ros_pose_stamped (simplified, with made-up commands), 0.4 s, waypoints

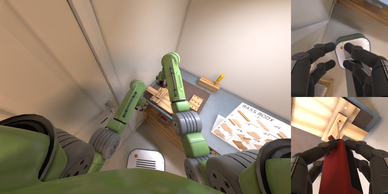R 601 -76 239, 26 1 -97, 6 100 3, 10, tips 20 -10 143, 18 16 145, -18 25 146, -18 -21 145. L 445 87 119, 0 0 -100, -25 -97 0, 14, tips 18 15 147, 18 -15 147, -18 -15 147, -18 15 147. Base. Camera 104 7 793, 55 5 -84, 10 -100 0
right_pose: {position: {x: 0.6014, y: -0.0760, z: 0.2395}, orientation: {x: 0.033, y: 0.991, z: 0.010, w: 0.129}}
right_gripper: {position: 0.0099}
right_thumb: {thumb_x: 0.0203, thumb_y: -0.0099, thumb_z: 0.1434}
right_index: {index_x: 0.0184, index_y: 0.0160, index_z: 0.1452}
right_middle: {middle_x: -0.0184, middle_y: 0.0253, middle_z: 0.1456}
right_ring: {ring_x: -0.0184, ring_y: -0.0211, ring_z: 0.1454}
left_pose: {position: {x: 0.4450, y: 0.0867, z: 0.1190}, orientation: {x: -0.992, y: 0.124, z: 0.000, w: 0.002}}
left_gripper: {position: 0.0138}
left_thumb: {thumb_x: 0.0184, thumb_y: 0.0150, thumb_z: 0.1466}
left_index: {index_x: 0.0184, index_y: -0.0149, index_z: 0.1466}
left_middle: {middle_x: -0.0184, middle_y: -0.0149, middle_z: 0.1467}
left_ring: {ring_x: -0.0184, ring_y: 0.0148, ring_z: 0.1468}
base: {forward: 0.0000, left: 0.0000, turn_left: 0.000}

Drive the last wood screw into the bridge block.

right_pose: {position: {x: 0.6019, y: -0.0695, z: 0.2358}, orientation: {x: 0.033, y: 0.991, z: 0.011, w: 0.129}}
right_gripper: {position: 0.0000}
right_thumb: {thumb_x: 0.0183, thumb_y: 0.0132, thumb_z: 0.1294}
right_index: {index_x: 0.0184, index_y: -0.0242, index_z: 0.1190}
right_middle: {middle_x: -0.0174, middle_y: -0.0177, middle_z: 0.1226}
right_ring: {ring_x: -0.0174, ring_y: 0.0220, ring_z: 0.1204}
left_pose: {position: {x: 0.4449, y: 0.0864, z: 0.1192}, orientation: {x: -0.992, y: 0.124, z: 0.000, w: 0.002}}
left_gripper: {position: 0.0141}
left_thumb: {thumb_x: 0.0184, thumb_y: 0.0149, thumb_z: 0.1466}
left_index: {index_x: 0.0184, index_y: -0.0147, index_z: 0.1466}
left_middle: {middle_x: -0.0184, middle_y: -0.0148, middle_z: 0.1467}
left_ring: {ring_x: -0.0184, ring_y: 0.0147, ring_z: 0.1469}
base: {forward: 0.0000, left: -0.0001, turn_left: 0.000}
